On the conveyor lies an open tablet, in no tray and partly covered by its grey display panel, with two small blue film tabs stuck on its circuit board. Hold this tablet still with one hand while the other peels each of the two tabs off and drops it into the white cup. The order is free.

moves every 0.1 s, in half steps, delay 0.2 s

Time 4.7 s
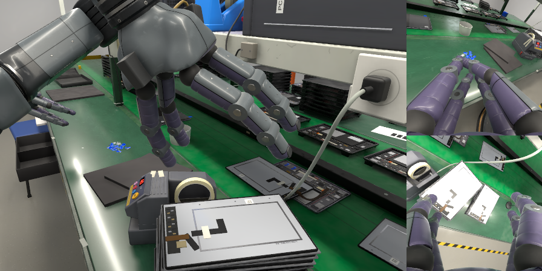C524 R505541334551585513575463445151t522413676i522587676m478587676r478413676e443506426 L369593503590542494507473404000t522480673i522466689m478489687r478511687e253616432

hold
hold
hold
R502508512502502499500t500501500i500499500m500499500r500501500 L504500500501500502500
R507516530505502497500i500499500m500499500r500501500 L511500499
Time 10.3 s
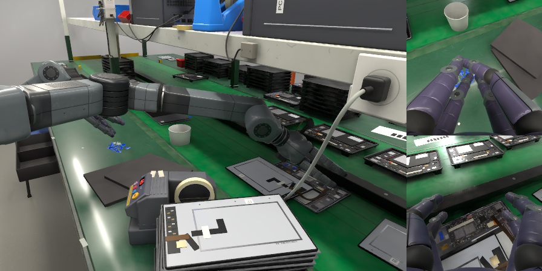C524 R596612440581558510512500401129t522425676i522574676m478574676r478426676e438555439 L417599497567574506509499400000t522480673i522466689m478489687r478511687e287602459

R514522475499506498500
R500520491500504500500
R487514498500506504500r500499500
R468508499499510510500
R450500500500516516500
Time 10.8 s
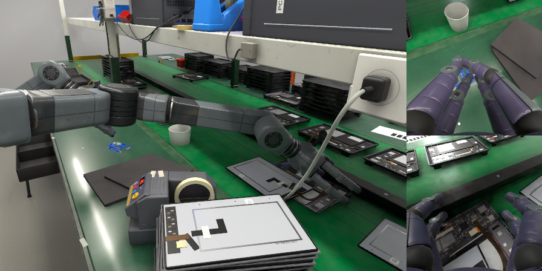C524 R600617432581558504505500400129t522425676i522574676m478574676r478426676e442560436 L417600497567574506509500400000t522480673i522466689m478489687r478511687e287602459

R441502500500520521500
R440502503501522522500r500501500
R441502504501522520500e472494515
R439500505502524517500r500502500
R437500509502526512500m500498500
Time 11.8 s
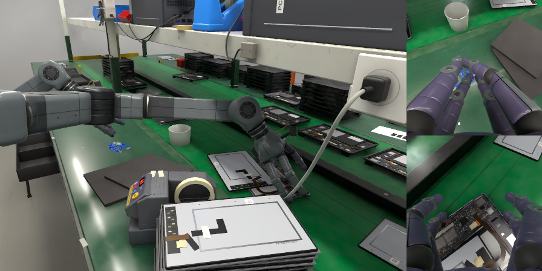C524 R568618434560577478466500406129t522425676i522574676m478576675r478425676e424563444 L417600497567574506509500400000t522480673i522466689m478489687r478511687e287602459

R438502529504524507500e468500508
R441502529504524507500m500496501r500502501e476502506
R443502533504526507500e478496505
R443502537503526505500
R447502537503524505500
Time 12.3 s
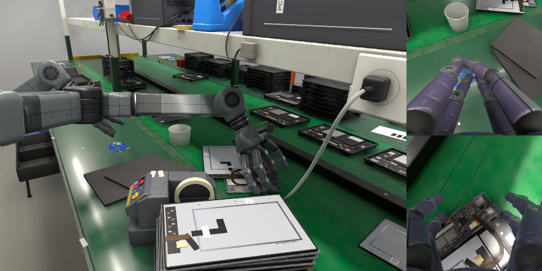C524 R551618440549581468445500417129t522425676i522574676m478575676r478425676e415563446 L417599497567574506509500400000t522480673i522466689m478489687r478511687e287602459

R456500533502520504500m500496500r500502500
R474490519501514502500
R490476507t500501500i500499500m500498500r500501500
R500468509500496500500t500505501i500493501m500494501r500506501
R504470516500488500500t500511502i500484502m500487502r500514502
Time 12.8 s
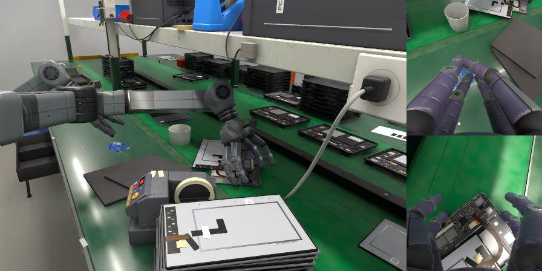C524 R540616447541583461431500428129t522426676i522574676m478572676r478427676e410562447 L417600497567574506509499400000t522480673i522466689m478489687r478511687e287602459

R505480534499478498500t500521502i500470502m500472502r500529502
R507492551498470496500t500501499i500498499m500498499r500502499e479494502
R504500559499466494500t500496498i500505498m500504498r500496498e478492505
R505500561499464494500t500496498i500508498m500507498r500493498
R504498559500464496500t500501500i500493499m500493499r500507499
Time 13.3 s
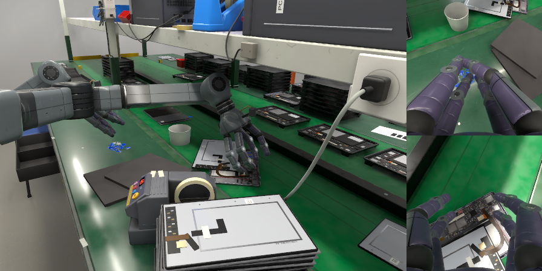C524 R541611456549582469446501416098t522438677i522556678m478556678r478443678e407560448 L417600497567574506509500400000t522480673i522466689m478489687r478511687e287602459

R504498559500464496500t500512501i500475499m500476499r500524499
R505500561500464496500t500509500i500495500m500496500r500504500
R505500561499466494500t500511500i500494500m500493500r500506500
R504498559499466494500t500519498i500484498m500483498r500517498e492492502
R504498559500464496500t500501500i500498500m500497500r500504500e497484504
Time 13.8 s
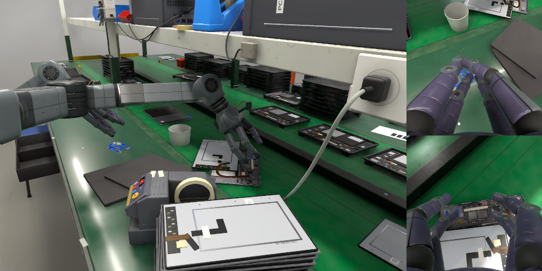C524 R543611474560579487477501403084t522444676i522548676m478549676r478451676e403560449 L417599497567574506509500400000t522480673i522466689m478489687r478511687e287602459

R507498560500464496500t500503500i500501500e501486502
R505500556500466496500t500499500i500505500m500506500r500495500e504486503
R504500546500472496500t500504498i500502498m500502498r500498498
R504498532501480497500
R502498517500490500500i500500499m500500499
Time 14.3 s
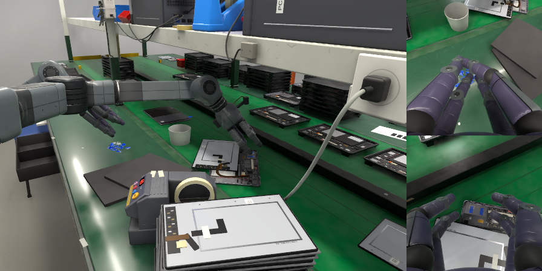C524 R545611491565576507510500400072t522453676i522545676m478545676r478455676e403557449 L417600497567574506509500400000t522480673i522466689m478489687r478511687e287602459

hold
hold
hold
hold
Re498488501
Re498472501
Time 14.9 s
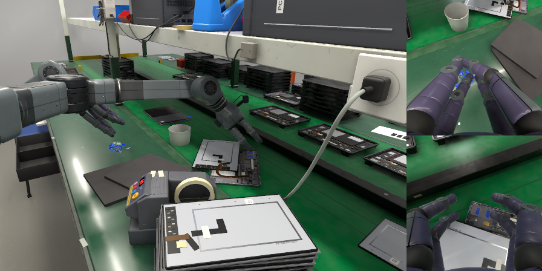C524 R545611494564576511516500401070t522455674i522544674m478545674r478455674e404556449 L417600497567574506509500400000t522480673i522466689m478489687r478511687e287602459

Re501460502
Re504454503 Le500498500
Re504456503
R500500500e504454500 Le499502503
Re505454497
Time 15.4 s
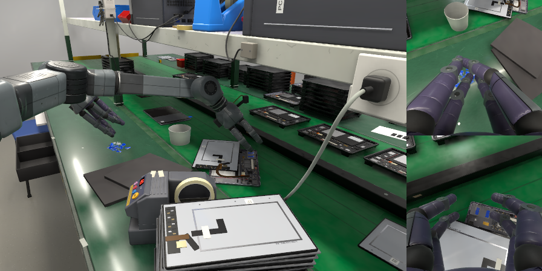C524 R545611494564576511516500401070t522455674i522544674m478545674r478455674e404545450 L417600497567574506509500400000t522480673i522466689m478489687r478511687e286602459

Re507458496
Re509462495
Re511462494
Re512462493
Re512466493
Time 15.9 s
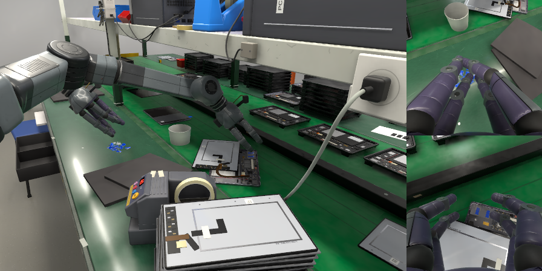C524 R545611494564576511516500401070t522455674i522544674m478545674r478455674e406536449 L417600497567574506509500400000t522480673i522466689m478489687r478511687e286602459

hold
hold
hold
hold
hold
Le489486513
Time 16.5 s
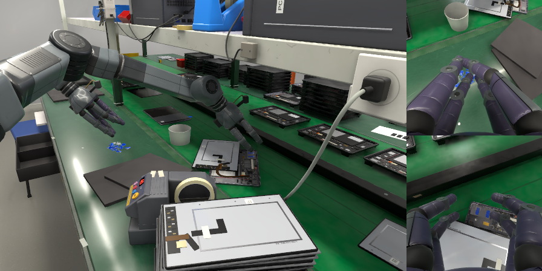C524 R545611494564576511516500401070t522455674i522544674m478545674r478455674e409530448 L417600497567574506509499400000t522480673i522466689m478489687r478511687e286602459

Le474466528
Le465456532
R498498501 Le467452531
L500498500500502500500e470452530
R500500500 Le471450527
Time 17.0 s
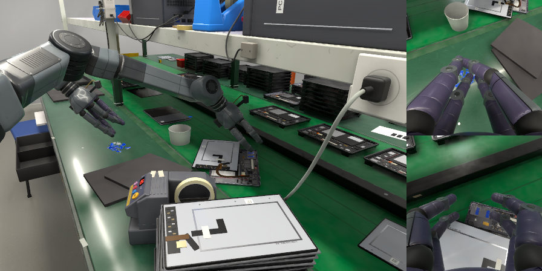C524 R545611494564576511516500401070t522455674i522544674m478545674r478455674e408530448 L417600497567574506509500400000t522480673i522466689m478489687r478511687e280593465

Le472450524
Le476450522
Le477448521
Le479444520
Le483452516
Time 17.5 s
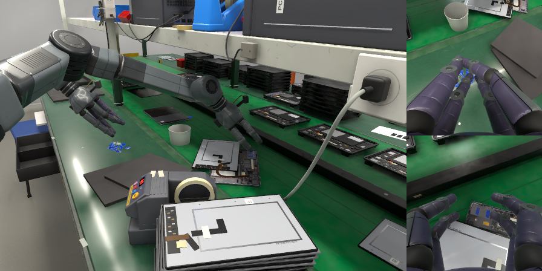C524 R545611494564576511516500401070t522455674i522544674m478545674r478455674e408530448 L417599497567574506509500400000t522480673i522466689m478489687r478511687e273579472

L500500500500500500500
hold
L499500498
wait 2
Rt500504494i500496493m500496493r500504493 L512502493497500499500
Rt500509489i500488482m500488482r500512482 L530504484496498497500
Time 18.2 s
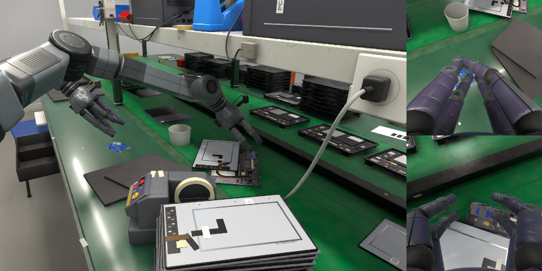C524 R545611494564576511516500401070t522455674i522544674m478545674r478455674e408530448 L417599497567574506509500400000t522480673i522466689m478489687r478511687e271572474

Rt500512483i500489483m500488483r500512483 L550508471494496497500
Rt500511487i500490488m500490488r500510488 L570510460491496496500
Ri500491496m500491496r500509496 L581510452490494494500
Rt500504498i500489499m500489499r500511499 L583510448493494490500
Rt500503500i500489500m500489500r500511500 L583510444497494490500
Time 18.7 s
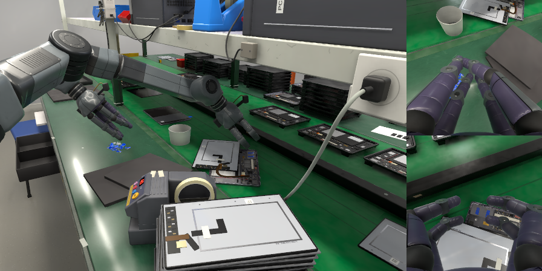C524 R545611494564576511516500401042t522469657i522531656m478530656r478470656e408530448 L430601490569573503511493401000t522480673i522466689m478489687r478511687e284575474

Rt500503500i500495500m500495500r500505500 L582510442499494489500
Rt500505500i500496500m500496500r500504500 L582508442501494488500
Rt500505500 L582508442502494487500
Rt500505500 L582508442504498486500
Rt500505499 L582506442506500486500
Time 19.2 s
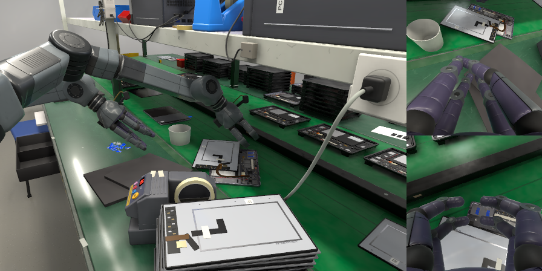C524 R545611494564576511516500401027t522474656i522520656m478520656r478480656e408530448 L451604476574567504515489402000t522480673i522466689m478489687r478511687e298577473

Rt500501499i500498499m500498499r500502499 L582504442508500485500
Rt500504498i500493497m500493497r500507497 L582504442509502486500
R502502499t500501499i500498499m500498499r500502499 L583504444509506486500
R504504500t500505499i500494498m500495498r500505498 L585502447509510486500
R508508498t500501501i500504502m500504502r500496502 L584502453509512488500
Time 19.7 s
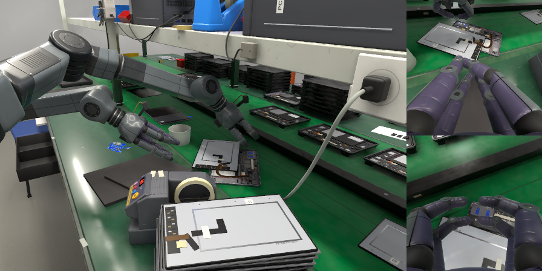C524 R545611494564576511516500401015t522480655i522515654m478515654r478485654e409530448 L477606459582556507513493401000t522480673i522466689m478489687r478511687e320578465

R512512498500502500500 L579504457509512488500
R516516496 L567512468507510487500
R516516496500502500500 L553522481504506486500
R514516497e510526501 L537530494504504486500
R514516497499502498500e508532502 L522532499501502490500
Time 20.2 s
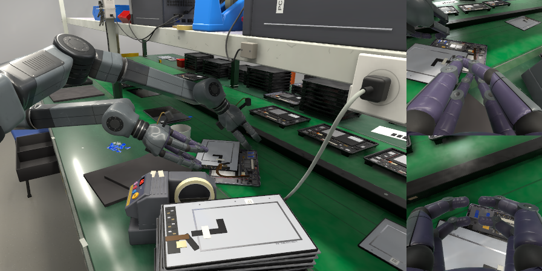C524 R548614493564576510515500401016t522482655i522518656m478517656r478482656e411533448 L497607448588548502503499400000t522480673i522466689m478489687r478511687e334578456

R516514496e512526501 L511528503501500493500
R514514497502502499500e509524500 L505522502
R510516497e509520500 L502514499
R506516499 L499508498m500498500
R503514501 Lr500502500
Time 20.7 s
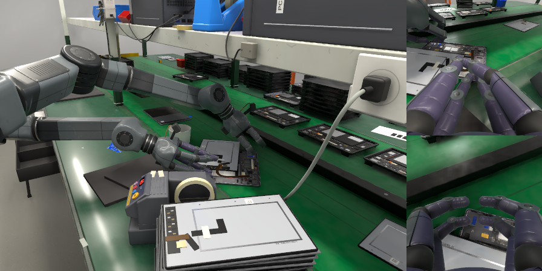C524 R552619492565575509513500401017t522482656i522518656m478518656r478482656e415541448 L504614447591541501501500400000t522480673i522466689m478489687r478511687e338583450

R500512500 Lm500498500
L501506502m500500499
Lm500501499r500501500
R500510500498500501500
Lm500503499
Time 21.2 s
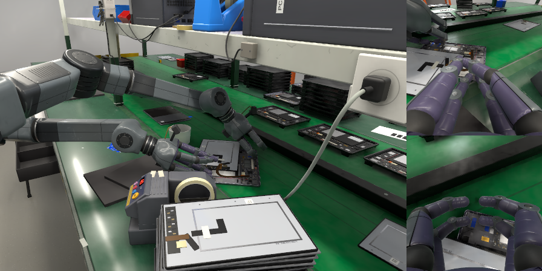C524 R553620492565575509513501401017t522482656i522518656m478518656r478482655e415542448 L504615446592540501501500400000t522480673i522466689m478488686r478512687e338583450

Rr500499502 Lm500500501
Rt500505500i500496500m500496500r500503501
Ri500495500m500495500r500504501 Lm500502500r500500499
Rt500505500i500495500r500504501
Rt500503500i500495500m500495500r500504501 Lm500501500
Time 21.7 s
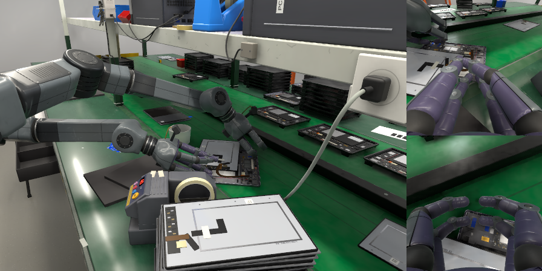C524 R553620492565576509513500401016t522483656i522518656m478518656r478483655e416542448 L504615446592540501501500400000t522480673i522466689m478488687r478511687e338583450

Rt500503501i500495500m500496501r500504501 Lm500502499r500501500
Ri500495500m500496501r500504501 Lr500502501
Rt500504500i500495500m500501501r500499501 Lm500501499
R500510500t500504500i500496500m500501500 Lm500501500
Rt500500499i500499499m500499499r500501499 Lr500497500
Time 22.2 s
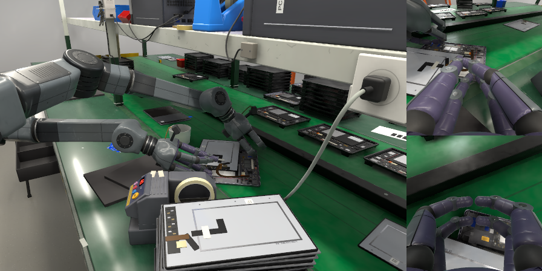C524 R553620492565576509513500401001t522489656i522510656m478512656r478488656e416542448 L504615446592540501501500400000t522480673i522466689m478489686r478512686e338583450

R500502500t500501498i500497497m500496498r500504498 Lm500502500
R500494500t500500498i500498498m500496499r500503499 Lm500501500
R498484501t500502498i500497498m500496498r500505498
R494472501t500501499i500498499m500497499r500503499
R488464502t500501500
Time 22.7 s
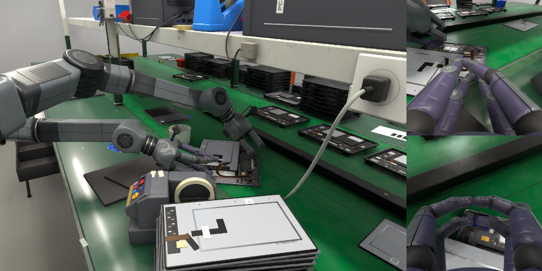C524 R553620492565576509513500401000t522491655i522507655m478511656r478488655e415541448 L504615446591540501501500400000t522480673i522466689m478489687r478511687e338583450

R485464501e485472501
R492476502
hold
hold
hold
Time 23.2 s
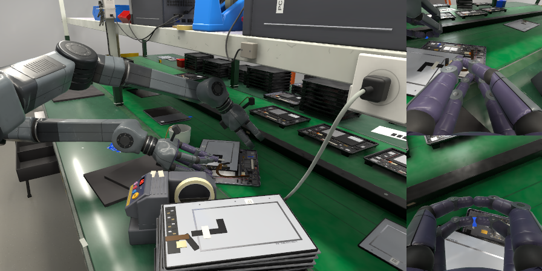C524 R550612493565575509513500401000t522491655i522507655m478511656r478489656e412536448 L504615446592540501501500400000t522480673i522466689m478489687r478511687e338583450

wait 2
Lm500500499
R498502501 Lr500500499
hold
R500500500 Lm500502499
Lm500499500r500499500
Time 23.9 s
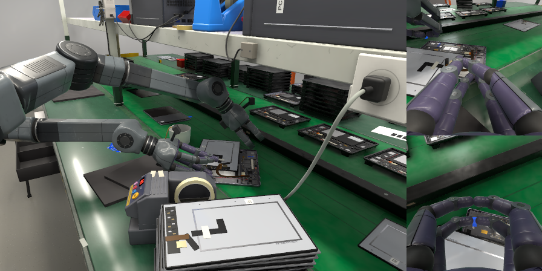C524 R550612493565576509513500401000t522491655i522507655m478511656r478489656e412536448 L504615446591540501501500400000t522480673i522466689m478489686r478510686e338583450

Lm500499501r500501501
hold
R496500502 Lr500499500
R488498504500494500500 Lm500502500r500499500
R476496506500488500500
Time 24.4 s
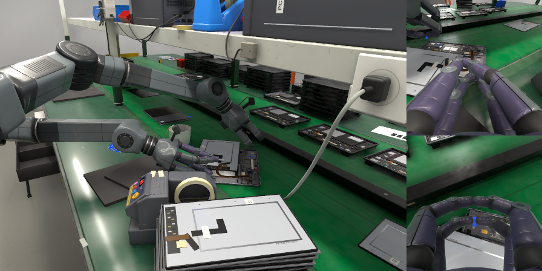C524 R550612493565576509513500401000t522491655i522507655m478511656r478489656e412536448 L504615446592540501501500400000t522480673i522466689m478489686r478511687e338583450

R459488513500480500500
R442486520499472503500e468434492
R433480527499468503500e469420485
R428478530498466501500e470424482
R425478534498466501500e474426477 Lr500500499
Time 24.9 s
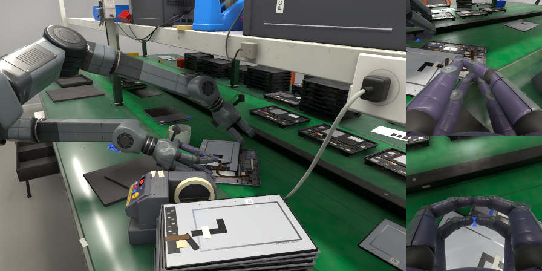C524 R539610497562576520531500405000t522491655i522507655m478511656r478489656e406527448 L504615446592540501501500400000t522480673i522466689m478490687r478511687e338583450

R422478537499468503500e479428473 Lr500501500
R422478540499468503500e484432470 Lm500500499r500501500
R423480539498466501500e490436469 Lr500499500
R423482539498466501500e496440468 Lr500499500
R424484541499466503500e500450470 Lm500501500r500499500
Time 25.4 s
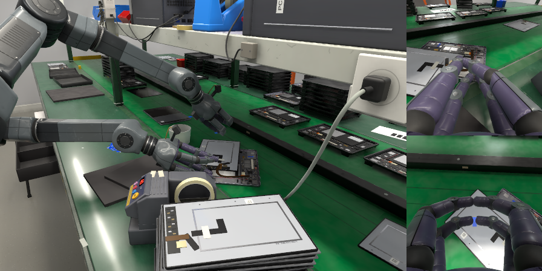C524 R518603507553576538560499420000t522491655i522507655m478511656r478489656e398507441 L504615447592540501501500400000t522480673i522466689m478490686r478511686e338583450

R426490540499466503500e491468480 Lm500499501r500501500
R428494539499466503500e485484490
R430502540501466502500e486492494 Lm500501500r500501500
R434506538503468501500e491496496
R440514532501468502500e496500500
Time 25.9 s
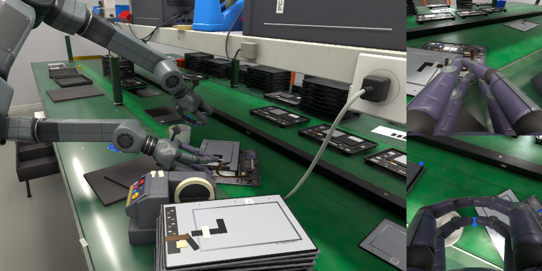C524 R494600520536576554584499446000t522491656i522507655m478511656r478489656e394496435 L504615446592540501501500400000t522480673i522466689m478489687r478511686e338583450

R449516527501470502500e501502502
R465514519503478501500e505502502
R481510510503486501500e505502502
R493504504501494502500e505502502
R498502501 Lr500499500
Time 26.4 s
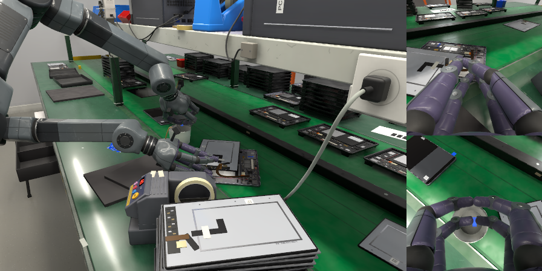C524 R482603526523575561594499465000t522491656i522507655m478511656r478489656e393496435 L504615446592540501501500400000t522480673i522466689m478490686r478511686e338583450

hold
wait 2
Rt500498500i500502500m500500499r500500499 Lm500499500
Rt500494500i500507501m500504500r500496500
Rt500491501i500510501m500507500r500494500
Ri500509501r500494501 Lr500500501
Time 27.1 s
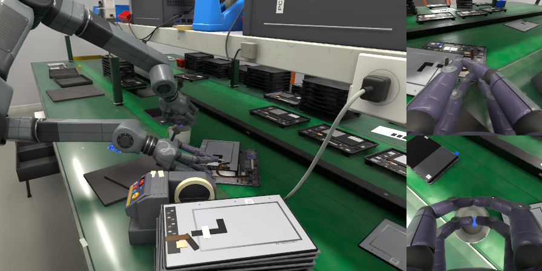C524 R481604527522575562594500467000t522491656i522508655m478511656r478489656e394496435 L504615446592540501501500400000t522480673i522466689m478489686r478511686e338583450

Rt500496500
Rr500498500
hold
R502498499 Lr500498499
R510496493500506500500 Lm500500501r500497499
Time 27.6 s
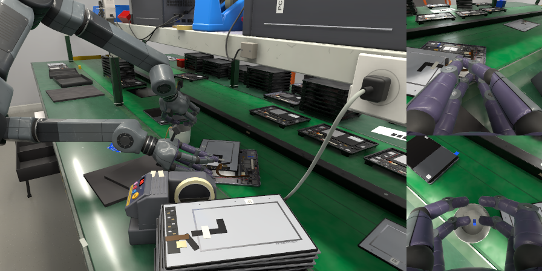C524 R481604527522575562594500467017t522482656i522518656m478518656r478482656e394496435 L504615446592540501501500400000t522480673i522466689m478489686r478511687e338583450

R523492483499512498500 Lr500498499
R542488473501520497500 Lr500502500
R558484464501528497500e492504502 Lm500503499
R569490459501532497500 Lm500506498r500503501
R574496456501534497500 Lm500508498
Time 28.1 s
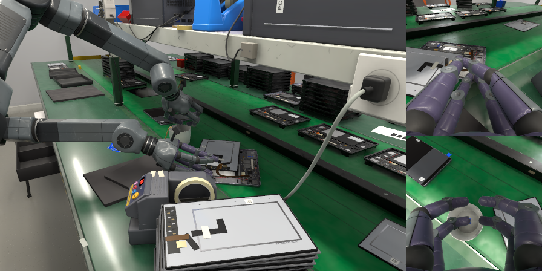C524 R487602523528575560591499458017t522482656i522518656m478518656r478482656e392497435 L504615446592540501501500400000t522480673i522466689m478489687r478509686e338583450

R576504455502534499500 Lm500495501
R577510457500534500500e509536520 Lm500491501r500499500
R579514457500534500500 L498504501500500500500m500490501r500497499
R579518457500534500500 L498504501m500490501
R577524457500532500500 Lm500490501
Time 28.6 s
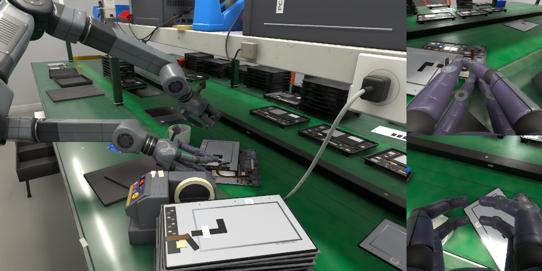C524 R508602511546575548573499432017t522482656i522518656m478518656r478482656e392503439 L504615446592540501501500400000t522480673i522466689m478495686r478513687e338583450

R573524458500532500500e522558524 Lm500490500
R573524458500534500500e524564523 Lm500489500
R570524460500534500500e520570521
R563524461500534500500e523570517 Lm500492500
R562522462500534500500e527568513 Lm500487502
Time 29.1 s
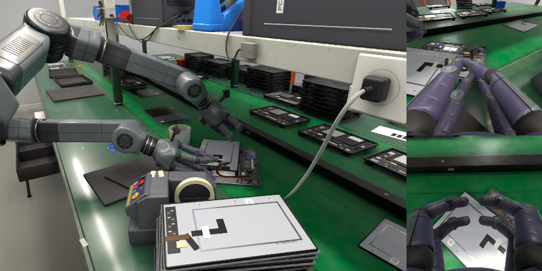C524 R530608498557575532548500412017t522482656i522518656m478518656r478482656e398519446 L504615446592540501501500400000t522480673i522466689m478491686r478511687e338583450

R555520463499532498500e525564509 Lm500486502r500499500
R547516466499530498500 Lm500497501
R533510478501522497500
R520506487501514497500 Lm500504501
Lm500504501
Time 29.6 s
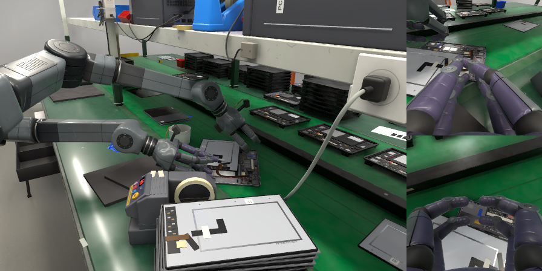C524 R546613487564576512519500402017t522482656i522518656m478518656r478482656e406537449 L504615446592540501501500400000t522480673i522466689m478480686r478511687e338583450

Lm500504500
Lm500504500r500499499
Lm500501500
R502502499 Lm500502500
R507510496500502500500 Lm500504499r500499500
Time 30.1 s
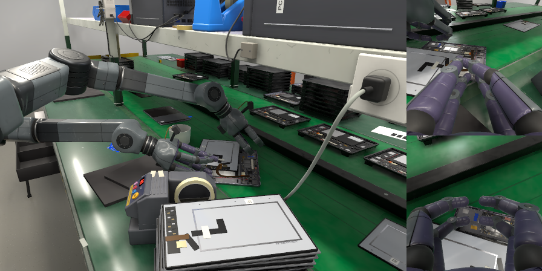C524 R549614486565575509513500401017t522482656i522518656m478518656r478482656e407540449 L504615447592540501501500400000t522480673i522466689m478484687r478511687e337583450

R513522495500504500500 Lm500505499
R514530497500504500500 Lm500506499
R512530498500504500500 Lm500506499
R506520499 Lm500506499
R502512499
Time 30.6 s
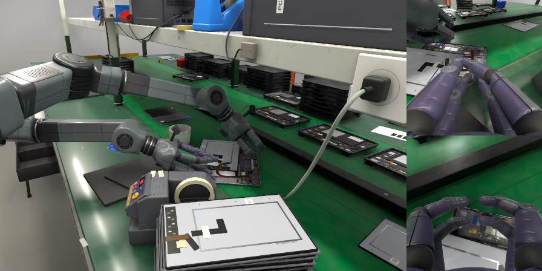C524 R551619485565575507510500401017t522482656i522518656m478518656r478482656e410546449 L504615447592540501501500400000t522480673i522466689m478487687r478510686e338583450

Lm500505499
Lr500501500
Rt500506500i500495500m500496501r500504501 Lm500503499
Lm500502499
Ri500495500m500496501r500504501
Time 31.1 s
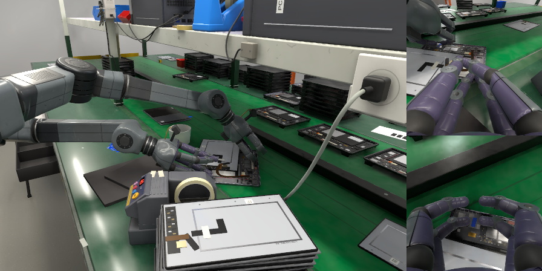C524 R552620485565575506510500400017t522482656i522518656m478518655r478482655e410546449 L504615446592540501501500400000t522480673i522466689m478491686r478510686e338583450

R500508500t500503500i500494499m500495500r500505500 Lm500501500r500499500
Rt500503500i500494499m500495500r500505500 Lm500501500
Rt500503500i500495500m500495500 Lm500500499
Rt500504500i500495500m500496500r500504500 Lm500500499r500501501
Rt500504500m500501500r500499500 Lm500499500
